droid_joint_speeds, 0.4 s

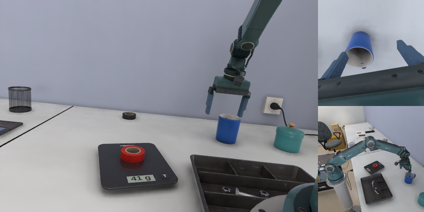R joints 56 59 62 -5 51 -12, 374 -525 120, 12 -9 -99, 65 76 1, 110. Camera 48 166 273, 67 -72 -21, -71 -69 11

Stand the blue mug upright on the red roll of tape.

[0.08, 0.44, -0.96, 0.04, 0.67, -0.02, 0.00]
